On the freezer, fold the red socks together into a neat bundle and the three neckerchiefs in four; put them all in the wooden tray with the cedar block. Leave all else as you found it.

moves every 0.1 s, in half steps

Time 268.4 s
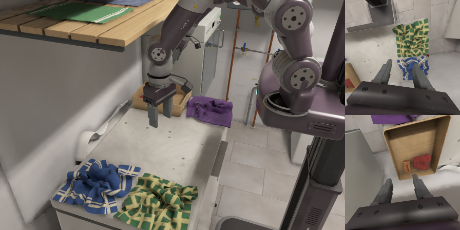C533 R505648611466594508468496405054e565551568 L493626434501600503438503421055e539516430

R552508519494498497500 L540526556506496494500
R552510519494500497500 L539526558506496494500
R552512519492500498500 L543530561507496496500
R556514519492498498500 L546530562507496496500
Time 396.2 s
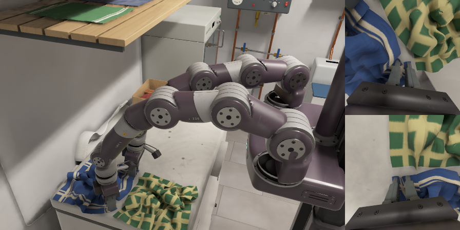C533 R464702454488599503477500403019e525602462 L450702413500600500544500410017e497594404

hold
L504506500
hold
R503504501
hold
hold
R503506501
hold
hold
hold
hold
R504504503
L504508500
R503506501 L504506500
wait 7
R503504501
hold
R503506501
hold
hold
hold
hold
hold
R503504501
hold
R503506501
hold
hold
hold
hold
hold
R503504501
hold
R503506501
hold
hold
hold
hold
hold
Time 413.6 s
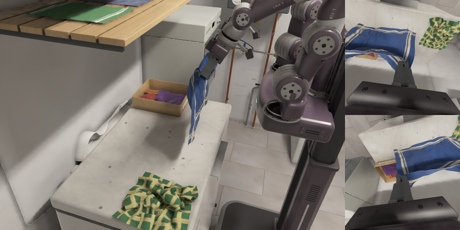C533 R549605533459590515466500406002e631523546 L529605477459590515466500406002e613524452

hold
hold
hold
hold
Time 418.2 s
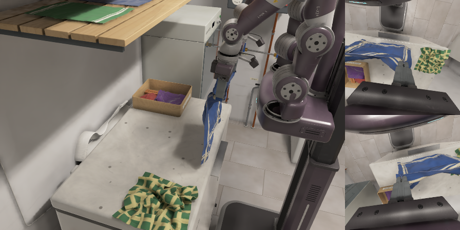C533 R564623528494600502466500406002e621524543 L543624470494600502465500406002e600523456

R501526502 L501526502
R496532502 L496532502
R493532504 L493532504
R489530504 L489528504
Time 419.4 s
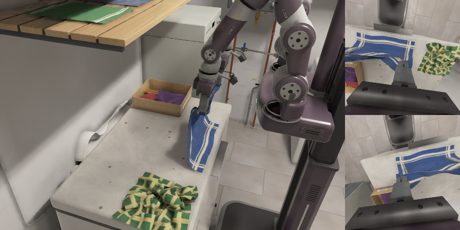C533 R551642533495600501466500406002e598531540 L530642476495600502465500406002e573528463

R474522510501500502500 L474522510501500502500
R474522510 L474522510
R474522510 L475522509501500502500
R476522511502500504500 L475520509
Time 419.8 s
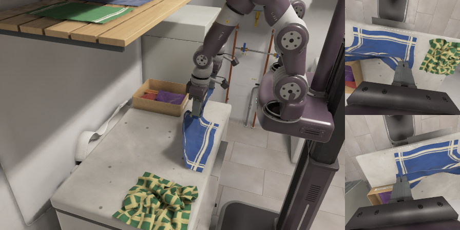C533 R544648536495600502466500406002e591535540 L523648478495600502466500406002e564532466

R476520511 L475518509500500504500
R477518508 L478518510
R478518510 L478518510
R478518510499502503500 L478518510
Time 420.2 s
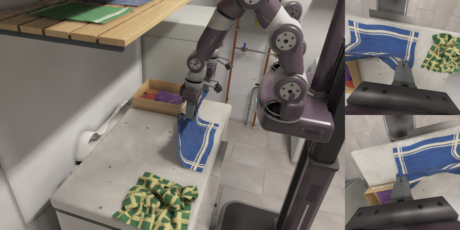C533 R539652538494600502466500406002e585539541 L517652480493600502466500406002e558535468

R480516509 L480518509501500502500
R479514507501500502500 L480516509
R481514506 L482514508
R483514507501500502500 L483512507
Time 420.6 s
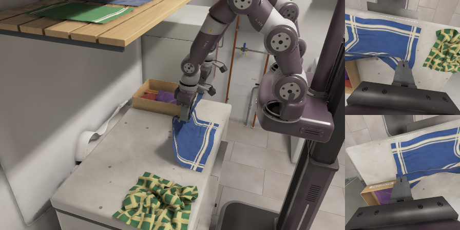C533 R534656539493600503465500406002e580542541 L513656482493600503466500406002e553539470

R484512509 L483510507501500502500
R488510507 L488510507
R493504504 L493506504
hold
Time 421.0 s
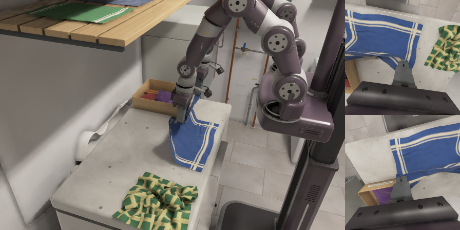C533 R531658541492600503465500406002e577545542 L510658483492600503466500406002e550542471

R503498501
hold
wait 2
L503498501
R504498500 L504496500
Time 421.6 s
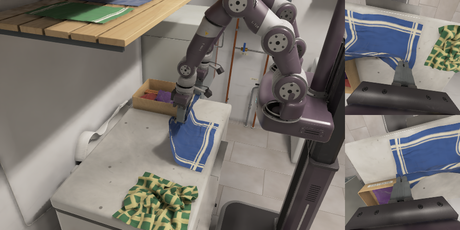C533 R531658541492600503465500406002e577545542 L510658483492600503466500406002e550542471

hold
hold
hold
hold
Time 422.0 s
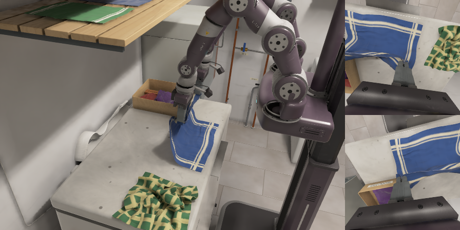C533 R531658541492600503465500406002e577544542 L510658483492600503466500406002e550541471

R492504502499500503500 L492506502501500502500
R481510503500500504500 L481512503500500504500
R477516504503500505500 L477516504501500506500
R477518504503500505500 L479518503
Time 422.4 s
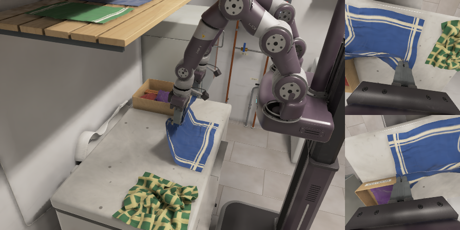C533 R527661541490599504465500406002e575547542 L506661483490599504466500406002e547544471

R482520501501500506500 L481520499503500505500
R488522500501500506500 L487522498501502506500
R495526496 L493526495
R500530496 L499530494
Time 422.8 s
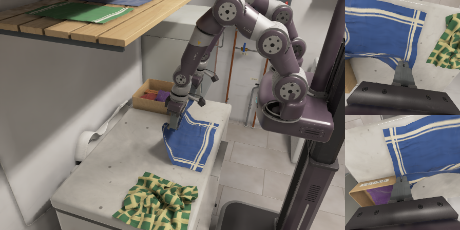C533 R524667541487599504466500406002e571551541 L503667482487599504465500406002e543548472

R502534495500500500500 L502534492500500500500
R505534493499500498500 L504534491499500498500
R510532492498500496500 L509532491498500496500
R516528491498500496500 L517528489498500496500
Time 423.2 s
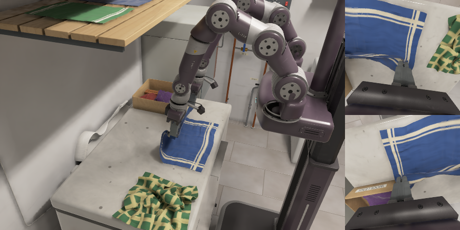C533 R525675539489599504466500406002e567556540 L504675480489599504465500406002e539554472

R524526489498500496500 L525526486498500496500
R532524487499500494500 L531524485499500494500
R536524487499500494500 L534522483499500494500
R536524487497500495500 L537522484497500495500
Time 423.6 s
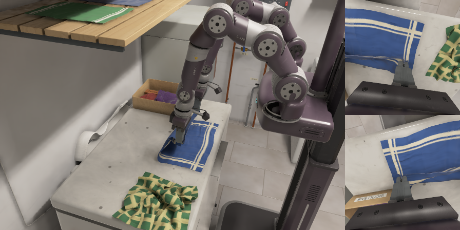C533 R532681536493600503466500406002e565560538 L510681477493600503465500406002e536557471

R534522488498500496500 L533522486498500496500
R533522489498500496500 L533522489498500496500
R531522490498500496500 L530522488498500496500
R529520491498500496500 L530522488498500496500
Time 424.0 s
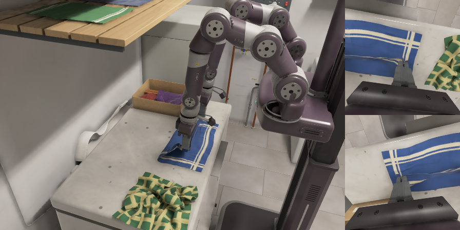C533 R538686533496600501466500406002e565562536 L517686474496600501466500406002e535560471

R529518491498500496500 L528518489498500496500
R529518491 L526516490
R526516493499500498500 L526516493499500498500
R524516494 L524516494499500498500
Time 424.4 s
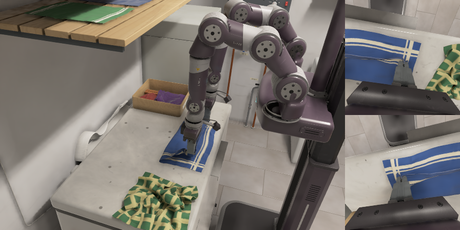C533 R544690531498600500466500406002e564565535 L522690472498600500466500406002e533563470

R522514495498502496500 L521514493498500496500
R520512496 L519510494
R512506498e501506497 L512506498e488506502
L506500499
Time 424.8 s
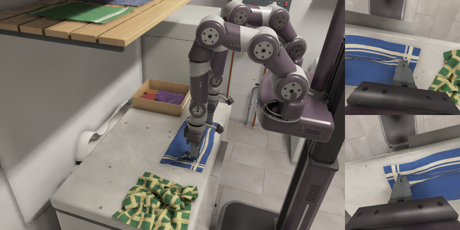C533 R547692530499600500466499406002e563567534 L525692471500600500466500406002e532566470

hold
hold
hold
R508500498502500499500 L508500498
R513502495 L514502497
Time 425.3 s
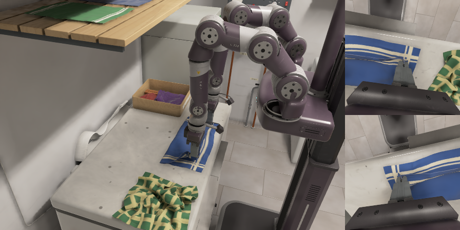C533 R547693530500600500466500406002e564567533 L525693471499600500466500406002e531566470

R516504496499500498500 L518504495
R516504496 L519504494
R516506496501500497500 L519504494
R516508496 L518506495
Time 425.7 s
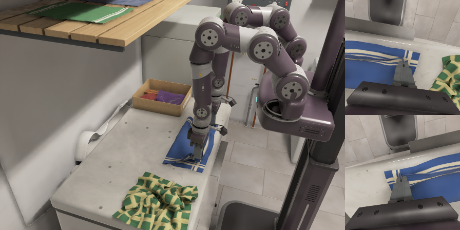C533 R550694529501600500466500406002e563568532 L529694469499600500466500406002e531567470

R518510495499500498500 L519508494
R518510495 L522510495
R516510496499500498500 L520510496
R512512498 L516510496501502502500
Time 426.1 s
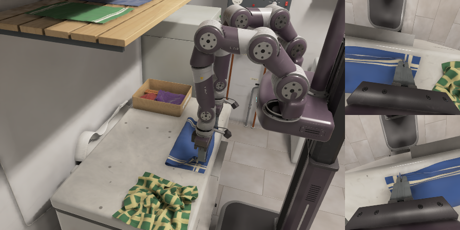C533 R553697528503600500466500406002e564570531 L533696468499600500466500406002e530569469

R509514500499500498500 L512512498
R506512499 L508514498501500502500
R502512499 L503514501
R501512502 L501512502
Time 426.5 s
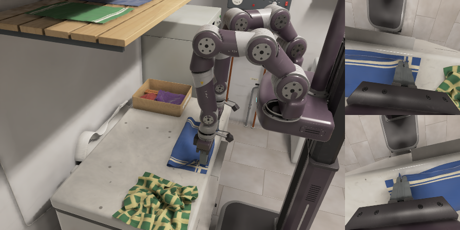C533 R554700527504600499466500406002e564573530 L534700467498600501465500406002e529573469

hold
L503502501
hold
hold
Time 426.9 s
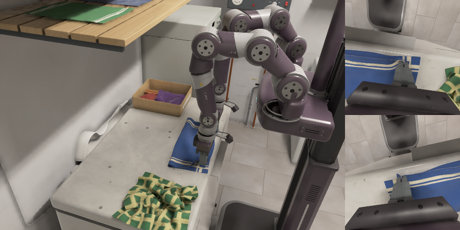C533 R554701527503600499466500406002e564574531 L534701468498600501465500406002e528574469

hold
R499500503
R495502503
R496502502 L503500501
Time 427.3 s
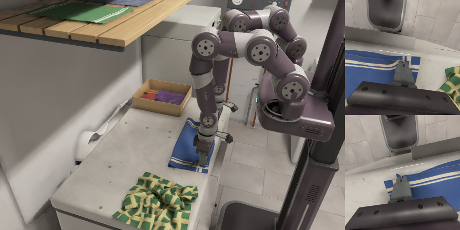C533 R553701528504600499466500406002e563575531 L534701468498600501465500406002e528574469

L503502501
R503500501
R503502501 L500500500
L500500500
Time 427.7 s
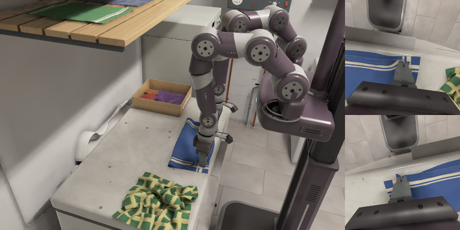C533 R553701528503600499466500406002e563575531 L534701468498600501465500406002e528575469

R503502501500500500510 L502502499500500500510
R505502504500500500507 L501500497500500500507
R504500507500500500514 L500500496
R505500509 L500500496
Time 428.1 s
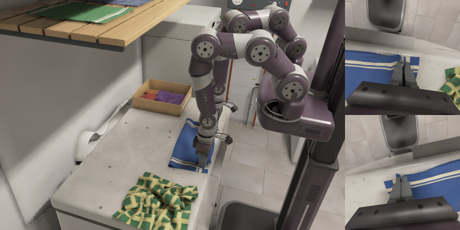C533 R553701529503600499466500406016e563575531 L534702467499600501465500406009e528575468

R506500511500500500519 L500500496500500500512
R505498509 L500500496
R506498506500500500507 L499500494500500500516
R506498506 L499500494
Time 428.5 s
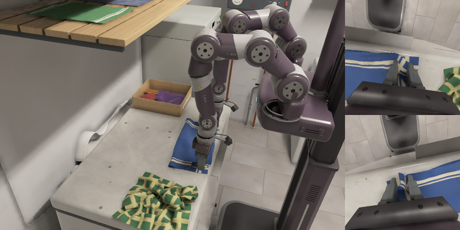C533 R554702530503600499466500406031e563575533 L533702465499600501465501406026e528575467

R505500509500500500506 L500500496498500501506
R505500509 L500500496
R507500508500500500507 L499500494500500500506
R507502508 L501502493
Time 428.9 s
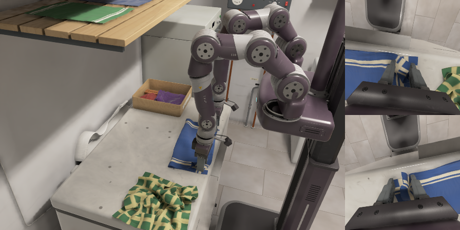C533 R555702532503600499466500406044e563575534 L533702464499600501465500406038e527575465

R504502507 L501502493
L501500497
hold
hold
R503494501500500500503 L500470500500500500503
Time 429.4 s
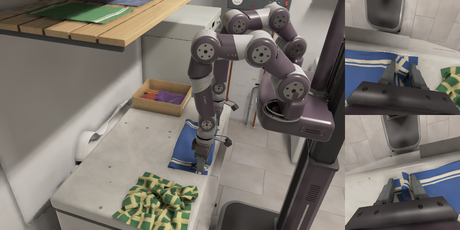C533 R555702533503600499466500406044e564576535 L533702464499600501465500406038e527575464

R503488501 L499442498497500499524
R504484503 L498444501497510499500
R504484503 L496458505500522500500
R503486501 L492466507500526500500
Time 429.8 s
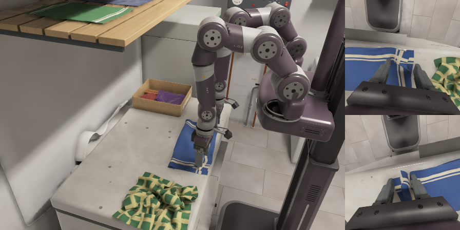C533 R555699533503600499466500406047e564573535 L532691464499600500458500409062e532564464

R503486501 L490470508500528500500
R503484501 L489474509500530500500
R503482501500500500515 L489478509500530500500
R500482500 L490484510500530500500
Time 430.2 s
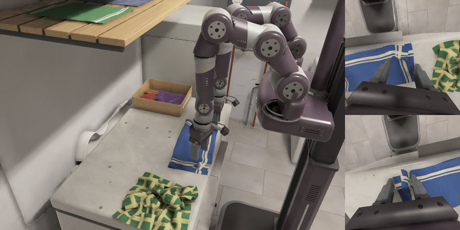C533 R555696533503600499466500406054e565570535 L529686465499600500439500421062e535559465

R503482501 L488486511500532500500
R502482499 L486490512500532500500
R502480499499500503500 L487492509500532500500
R501480497 L487492509500532500500e506498506
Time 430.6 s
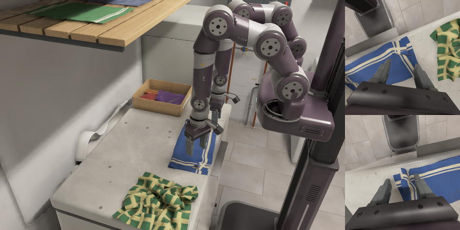C533 R555692533503600499466500406062e566566535 L526684467499600500423500436062e536557467

R502480495502500504500 L488492511500534500500e508498507
R502482495 L489492513500534500500
R501486493501500502500 L487492514500534500500
R501490493501500502500 L487494514500536500500
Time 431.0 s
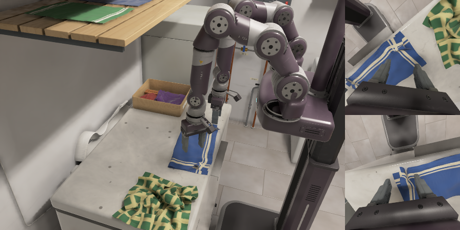C533 R555688531501600500466500406062e567562534 L523682470500600500408500461062e537556468

R500492491502500504500 L485492515500536500500
R499494489 L487494514500536500500
R499494487502498504500 L490494515500536500500
R498494485 L488494516501538502500
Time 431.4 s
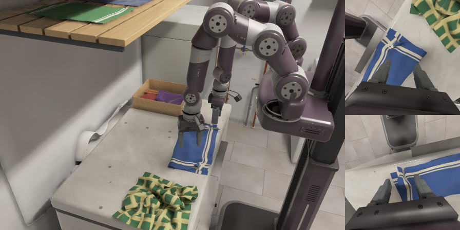C533 R554687529498600501467501406062e570561531 L519681473500600500401500489062e537556470

R498494483499500503500 L488496516501538502500
R497496481499500503500 L486496517500536500500
R497496481501498502500 L488496516500534500500
R499496489501498502500 L494498510500522500500
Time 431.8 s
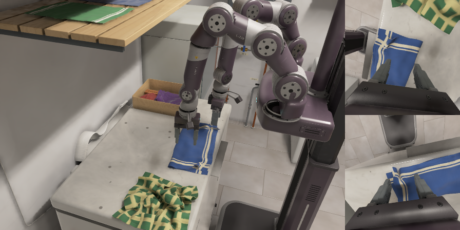C533 R553686525497600502467500406062e572561529 L516681477500600500401500517062e536556472

hold
hold
hold
R500498491 L498498508500516500500
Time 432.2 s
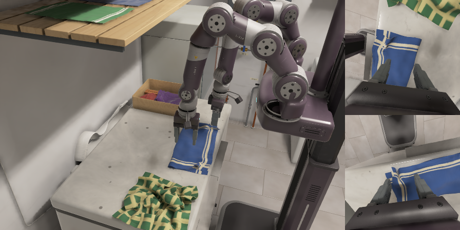C533 R553686524496600502468500405062e572561528 L516681477500600500402500522062e536557473

R497498481499500503500 L493498516500532500500
R495496478500500504500 L492498518500538500500
R496496477502498504500 L493498520500538500500
R497498479502498504500 L494498522502536499500
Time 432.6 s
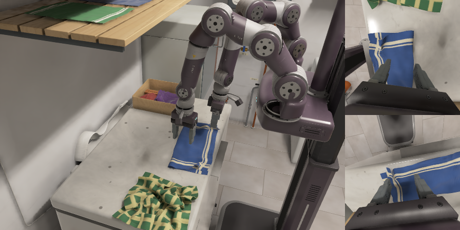C533 R551685519494600502468500405062e574561525 L514681481500600500411500546062e536557475

R496498480 L492498523502538499500
R496498480499500503500 L493500524502538499500
R497498481499498503500 L493500524502536499500
R498498483501498502500 L497500524500536500500
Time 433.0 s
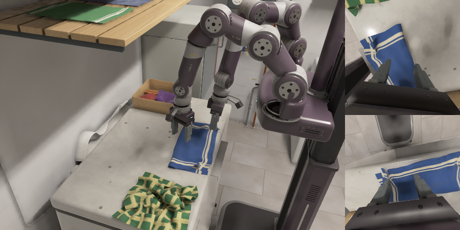C533 R550685514492600503469500405062e576562522 L511681487501600500430501571062e536559478

R497498481 L498502526500536500500
R498500483499500503500 L498502526502536499500
R498500483 L497502527502534499500
R496500484501500502500 L497502527502534499500
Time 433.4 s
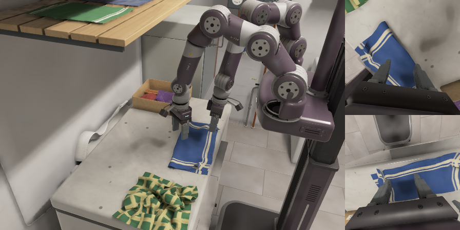C533 R548685510491600503469500405062e576563520 L510682492502600500452501588062e536561482

R496500484501500502500 L500502525502534499500
R498500483499498503500 L498500526503534501500
R498502483 L500502525500532500500
R498502485501500502500 L500502525500532500500
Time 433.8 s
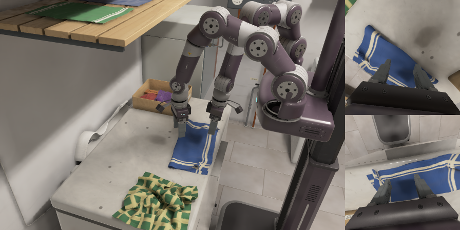C533 R547686506490599503470500405062e577564518 L510683498503600500477501597062e536562485

R497500486501500502500 L502504524502532499500
R497500486 L502504524502530499500
R497502486499500503500 L503506526501530497500
R497502486 L505508525499530498500
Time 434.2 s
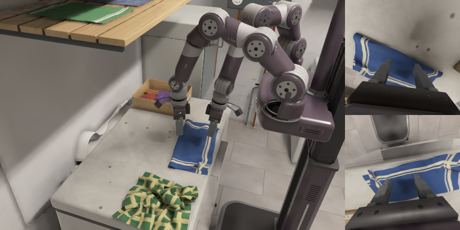C533 R546686503488599504470500405062e577565516 L510684503505600500500500600062e536565489

R499502487501498502500 L505508525499528498500
R499502487 L505508525501526497500
R498502488 L505510525502526499500
R496502489499500503500 L504510523500524500500
